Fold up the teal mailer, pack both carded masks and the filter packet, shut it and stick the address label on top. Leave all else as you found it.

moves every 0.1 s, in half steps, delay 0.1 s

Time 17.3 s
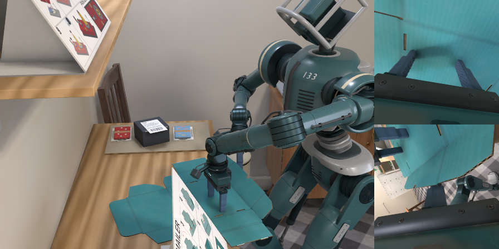C525 R542712612497570429495571570000e554678723 L522721571500600501464499593083e562630520

R441474473534500497500
R433484471532504503500
R428500469531506507500
R429516472527506506500
R436536476526506503500
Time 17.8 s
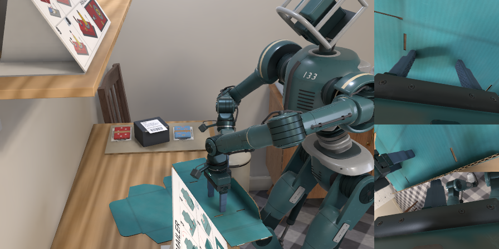C525 R527708606496588452496547588000e537683701 L522721571500600501464499593083e562630520

R449546483522504502500
R464548488515502500500
R471556492510502501500
R479550494
L504530499
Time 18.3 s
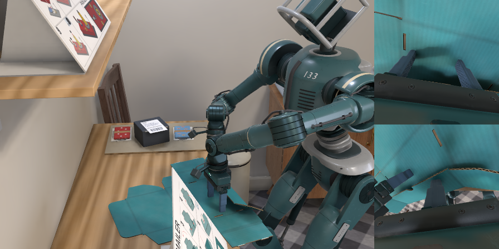C525 R520713603495593464497536593000e534684694 L521721571499600501464499593083e562630520

hold
hold
hold
hold
hold
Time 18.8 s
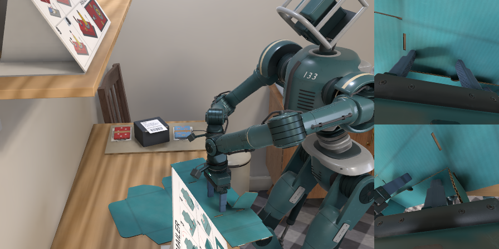C525 R519716603494594465497535594000e534684693 L521721571499600501464499593083e562630520

hold
hold
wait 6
R492518500502500499500
R501492502504494501500
R514462508505486505500
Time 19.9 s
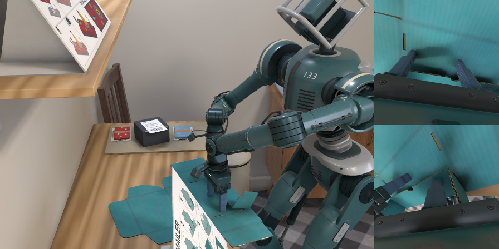C525 R519715603495594465497534594000e533684693 L521721571499600501464499593083e562630520

R529440514507488506500
R529434516510496503510
R490440514509498498507
R447452512507496498513
R420486511509492498500
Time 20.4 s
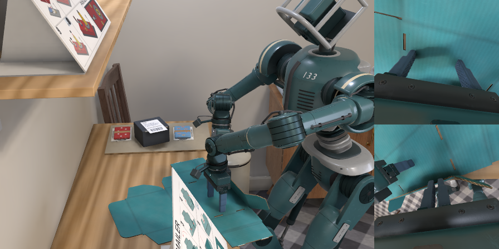C525 R521700606495596471489528595004e527678690 L521721571500600501464499593083e562630520

R412516509513486497524
R413532507513484497500
R415532505513484497518
R415534507513484497500
R415534507513482499516
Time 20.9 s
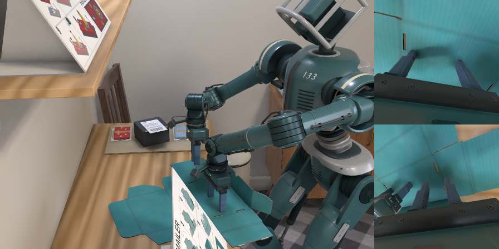C525 R499704609500598482477518596040e521672686 L521721571500600501464499593083e562629520

R415534507513482499500
R417536506513484499507
R439550504511490499500
R462558502506494500500
R484542500
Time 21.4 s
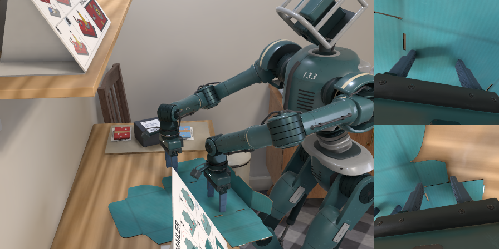C525 R481714611504600492465509593056e518669678 L521721571500600501464499593083e562629520

hold
R498504499
hold
hold
hold
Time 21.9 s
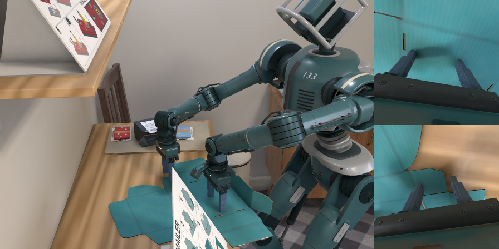C525 R479718611503600492464508593056e518669678 L521721571500600501464499593083e562629520

R496504499
R495506496
R497506497
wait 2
R495508496502498501500
R493512496
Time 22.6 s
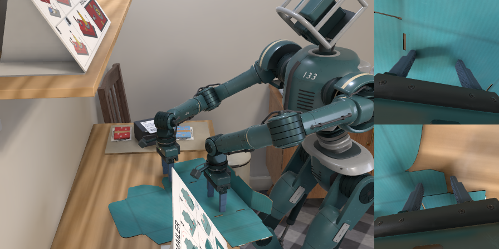C525 R479718611503600492464508593056e518670677 L521721571500600501464499593083e562629520

R493514494500498500500
R493512496500498500500
R495510496
hold
hold
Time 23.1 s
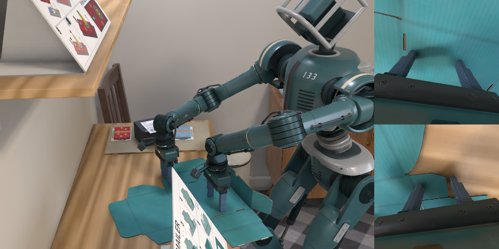C525 R478720610503600493463507593056e518670676 L521721571499600501464499593083e562630520

R498504491
R502502486
R503502482
R502500484
R501490488
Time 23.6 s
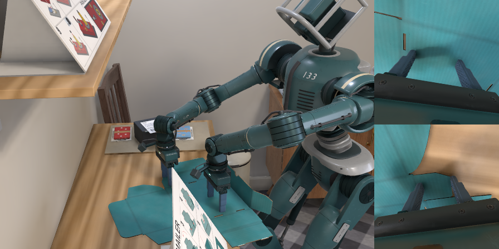C525 R479720608503600494463507593057e518670674 L521721571500600501464499593083e562630520

R504478487
R505466481
R507460475
R512458466494498498500
R512460464489498495494
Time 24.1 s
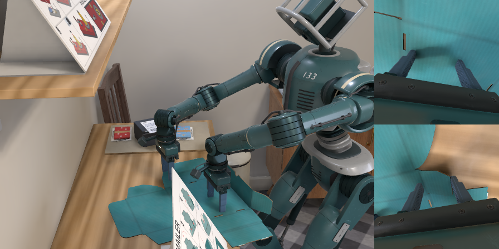C525 R480711605502600494463506593057e516666672 L521721571499600501464499593083e562630520

R504468485472498488500
R492478512452498480491
R485498531442500476500
R484512535442500475495e533538566
R484520533444500476500e536540548
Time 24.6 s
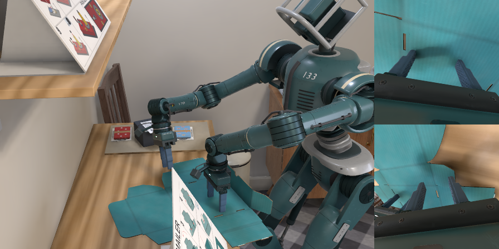C525 R479707608517589457467546582043e520671685 L521721571499600501464499593083e562630520

R484524533444500476495
R487536523446500477500
R493548509452500478496
R504536485468500487500
R512516464487500494490
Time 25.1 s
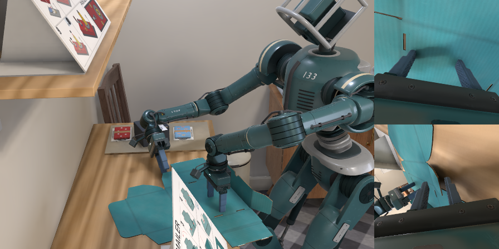C525 R477715612531557424479582553034e527680687 L521721571500600501464499593083e562629520

R514506456506498502500
R513510460517496505494
R506510464527492501500
R500512469534486497494
R494510471537482496500
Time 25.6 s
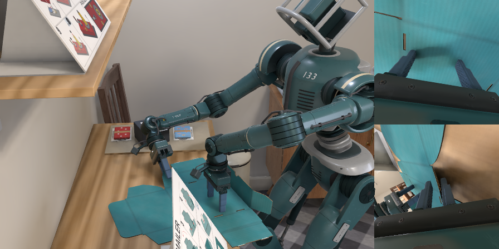C525 R480717602535569436475572564013e523677678 L521721571500600501464499593083e562629520

R494508476535482495487
R493508488522488496500
R494508498
R498508501
hold
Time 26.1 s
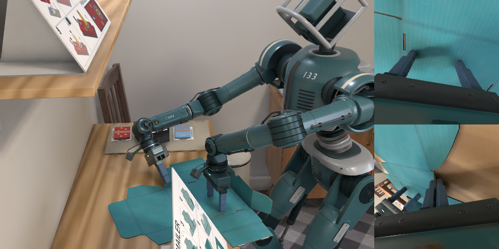C525 R479717599542577451470562573002e518670668 L521721571499600501463499593083e562629520

hold
R499502502492498514500
R501496504480498528500
R503492505469496535500
R505492505465496536500
R507492504463492537500e546542567
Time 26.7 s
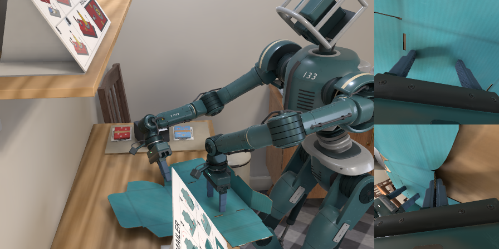C525 R480715600529575440457566562002e524677681 L521721571499600501463499593083e562629520

R509494505463490537500e546540557
R509494505463488537500e547536548
R511494505463486537500
R511496505463484535500
R512498503463480535500
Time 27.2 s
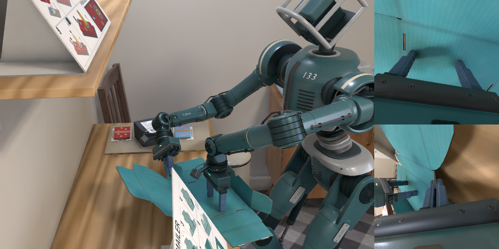C525 R482711602514557419432565534003e534685692 L521721571499600501463499593083e562630520

R512500503466478534500
R512500503466476534500
R513500504467474536500
R513502504469472537500
R514502502473472536500
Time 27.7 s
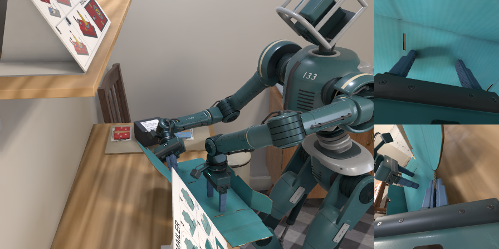C525 R485709603518534408412547499003e540690692 L521721571499600501463499593083e562630520

R514504502475470537500
R514504502477468539500
R514506502480468540500
R514508502482470543500
R514508502485472539512
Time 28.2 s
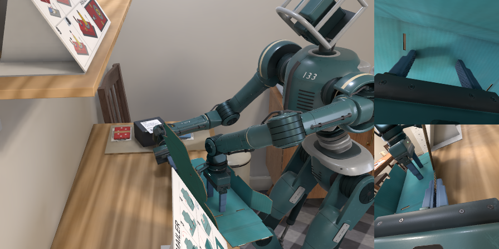C525 R488708605534520408406513468003e537690686 L521721571499600501463499593083e562630520

R508508500492482527500
hold
hold
R505504497
R513500483507500491500
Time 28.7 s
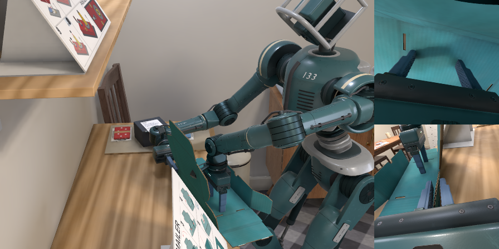C525 R490708605540521411409497458015e536689685 L521721571499600501463499593083e562630520

R524494465513504483505
R529484454514506487500
R526478459509506496493e515512500
R514482473501502504500
R502494486496500507483
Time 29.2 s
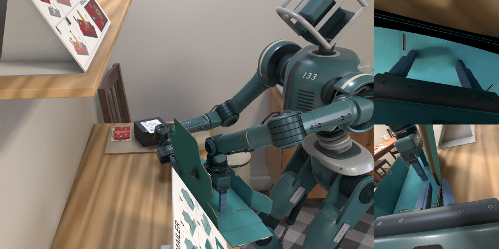C525 R494705597538526411407507463012e538691685 L521721571500600501464499593083e562630520

R493500494496498507500
R495502496496498507500
R497502497
hold
hold
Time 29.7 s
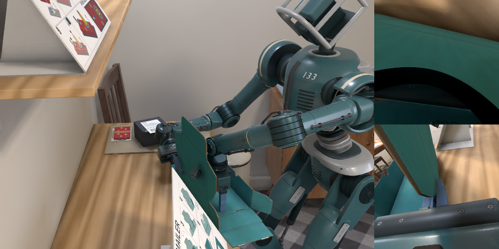C525 R494704596536526411407501463003e538691684 L521721571499600501464499593083e562630520

hold
L511488497502498499497
L519450493509492498484e523464471
L528432489520478502500
R500502500 L544442485531468500482
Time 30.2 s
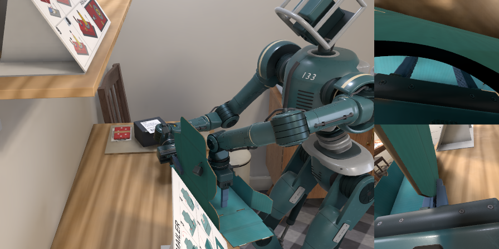C525 R493704596537526411408501462003e538690684 L526711570499599511454490588063e567624514

R498502499499498502500 L551458481537462500500
R499502498 L551464481539460503482
L550468483539460503500
R499502498499498502500 L550466483539460501483
R499502498 L552468484540458499500
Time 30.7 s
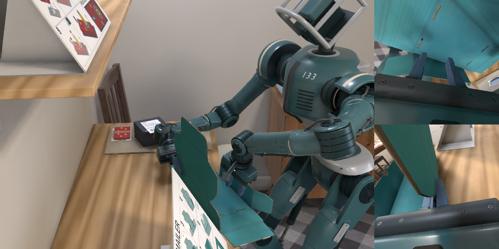C525 R493704595538526411408501461003e537690683 L538702565489591540429465561031e593626493

R499502498499498502500 L554472484540458497487
R499502498499496502500 L555478488542456491500
L555484495544456485493
R501502498 L554492499545460481500
R501502498499498502500 L553498503546462478496
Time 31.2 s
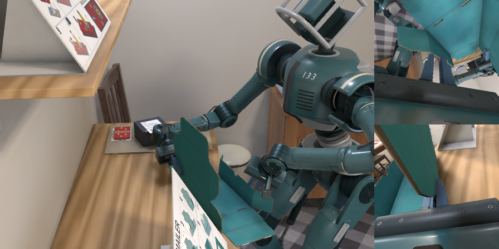C525 R493704595540526412409500459003e536689682 L553696563476572565410459513012e623632485

R499502496500496500500 L553502504546462476500
R499502496500496500500 L550506506545464473500
L548506505545464473500
R500502500499498502500 L548508505545466473493
R500502500 L545522504542470476500
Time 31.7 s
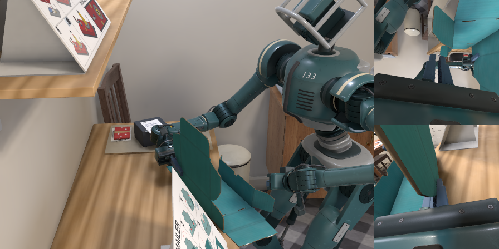C525 R493704594542526413410501456003e534689680 L566697564466549580406486468000e643635487

R499502498499498502500 L534534503535474481500
L520528502520484489500
hold
hold
hold
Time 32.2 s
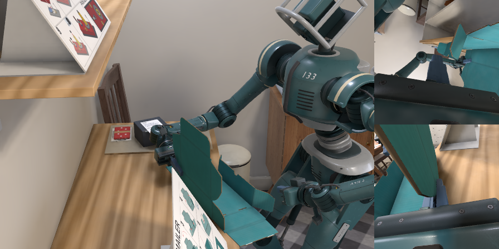C525 R493704594543526414410501455003e534688680 L571702564459539583410500456000e645637488

hold
hold
L499500502
hold
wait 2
B500499503
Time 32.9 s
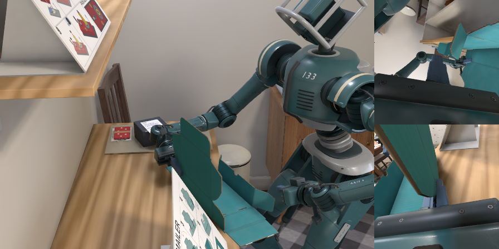C525 R493704594543526414410501455003e534688680 L571702564460539583410500456000e645637488

B500493510
B501485519
L498500501 B501476528
B501471535
B501468539
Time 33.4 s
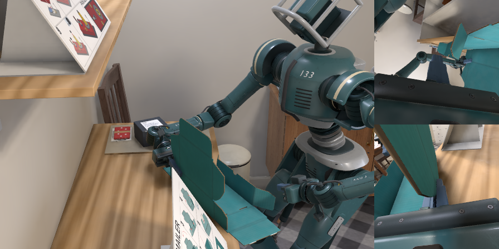C525 R492704592550526417414501449003e526688681 L572702569453539579414500449000e652637499

B501468540
B501471537
B500476531
B500482522
B500490512
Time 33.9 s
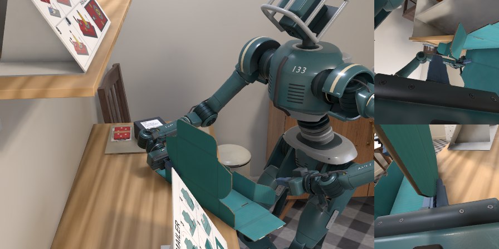C525 R490704590560526424421501438003e514688682 L572702577444539573421500439000e661637517

hold
hold
hold
hold
hold
R500500500500500500500 L497540501508498506500
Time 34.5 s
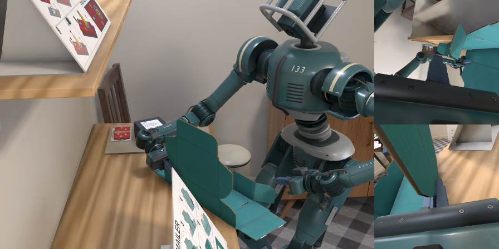C525 R490704590560526424422501438003e513688682 L573702577443539573421500439000e661637518

L493572501514496512500
L481560481
L467526460504498505500
L459506449
L458502451500500500511
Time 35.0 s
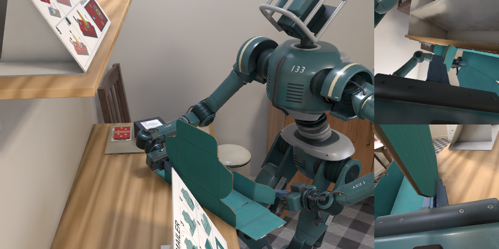C525 R490704590560526424421501438003e513688683 L568713572440530574422500437000e651645515

L458500460
L459500470498500499524
L466500487
L476500503500500500521
L481500515
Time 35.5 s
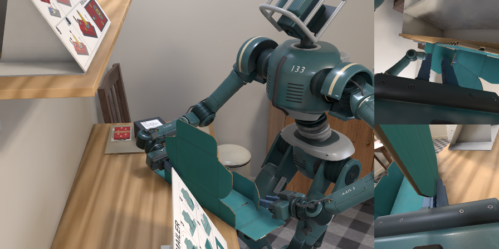C525 R490704590560526424421501438003e513688683 L557713565441531574422500438032e645647514

L481500519500500500515e479504496
L481500524e475504496
L478500529
L471500539
L462502546500500500496
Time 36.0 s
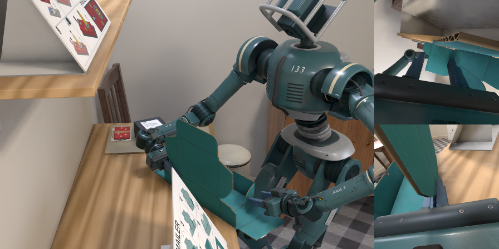C525 R490704590561526425422501438003e513688682 L552713570441531574422500437047e639649513

L458502550
L461500545500500500486
L475498534
L489498521500500500482
L499500515
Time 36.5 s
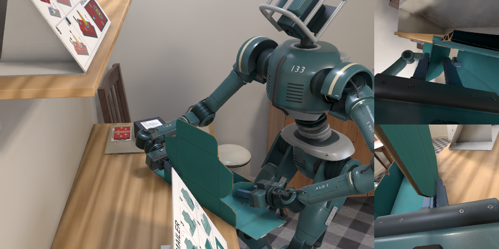C525 R490704590560526425422501438003e513688682 L544713581441531574422500438025e631654513

L503500511500500500486
L506500510
L506500505
L506500505500500500497
hold
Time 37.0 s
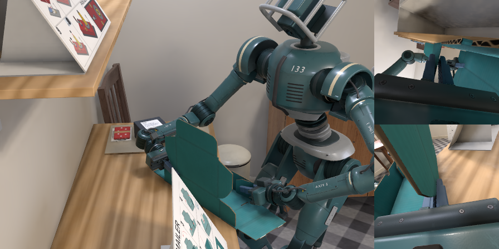C525 R490704590560526425422501438003e513688682 L545713583440531574423500437008e632654514

L501502503500502500497
hold
hold
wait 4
L499500502500504500506
L498500499
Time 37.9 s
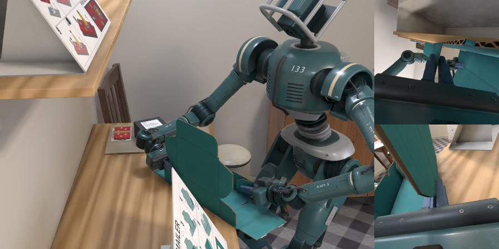C525 R490704590560526425422501438003e513688682 L545713584440531574423500437012e633655514

L496500491500502500515
L499502479
L508502468500500500514
L526500446e523472494
L538498427500500500487e536470496
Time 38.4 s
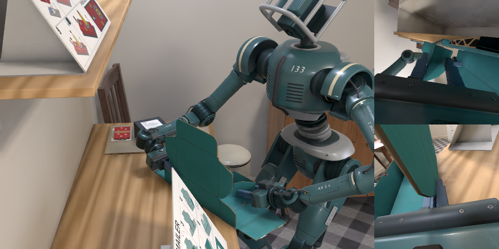C525 R490704590560526424422501438003e513688682 L547713577440531574422500437037e635651513

L533496416504500502500e537476499
L520496411507502504475
L496496403508502506500
L477498398508500506482
L462498401506500505500
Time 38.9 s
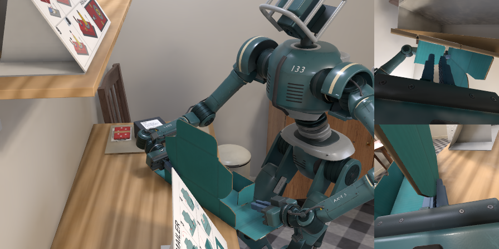C525 R490704590560526424421501438003e513688683 L549712552439524576422500438002e638649513

L451498404504500505500
L434498414503500504500e425518501
L422500434e416520506
L419500482e426518508
L432502530500498500510e451512508
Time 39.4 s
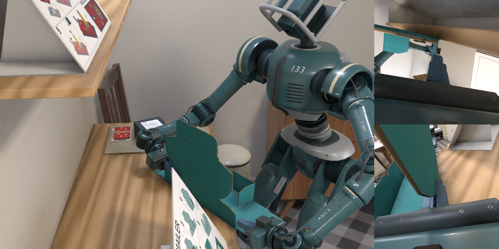C525 R490704590560526424422501438003e513688683 L532712534439521577422500438000e620654514

L480502546500498500507
L523502542500498500519
L533502533
L517502532500500500528
L500502530
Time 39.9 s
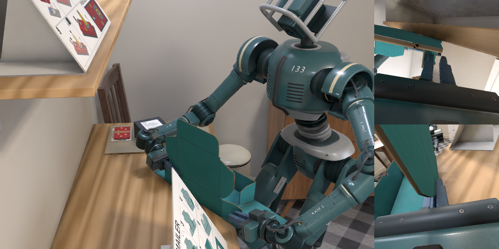C525 R491704590561526425422501437003e513688682 L533712544438521576422500437022e623654513

L490502528500502500521
L478500529
L470500532500500500500
L463500541
L459498548500500500488
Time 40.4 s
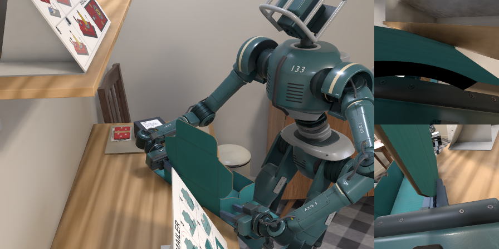C525 R490704590560526424421501438003e513688683 L527713553439521576422500438043e619656514

L462498546e468506506
L470500536500498500477e473502504
L477500522
L485500512500500500490
L489500503500502500482
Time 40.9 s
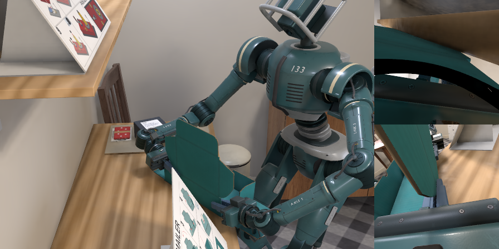C525 R490704590561526425422501437003e512688682 L519712560438521576422500437014e613657516

L491500500
L494500499
hold
hold
L499500502
L499500502499500502510
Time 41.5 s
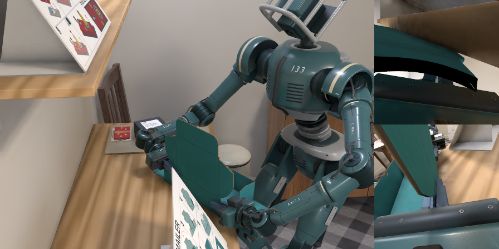C525 R490704590561526425422501437003e512688682 L518712560439521577422501438006e612657516

L501500503499500502506
L504500502500500500519
L508500497
L514500491500498500521
L528500472
